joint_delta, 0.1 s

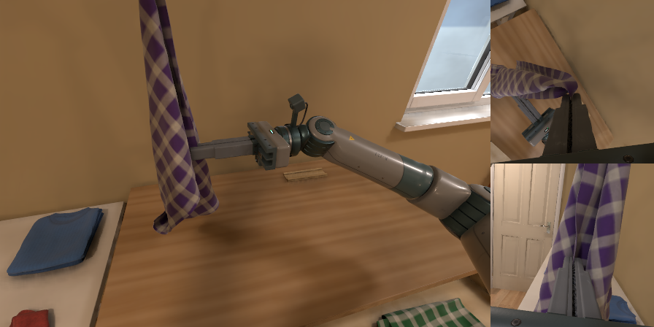R joints 74 39 -64 109 -33 38 -58, 536 45 1188, -16 99 0, 99 16 0, 2. L joints 158 15 -108 74 -55 89 129, 553 53 1492, 57 -6 -82, 78 -25 57, 2. Torso joints 652. Base. Head -6 32. Camera 144 -10 1400, 85 -8 -53, -10 -100 0

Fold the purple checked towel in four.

R499501501500501501500498 L500500500500500500500498 B500500500 E500501
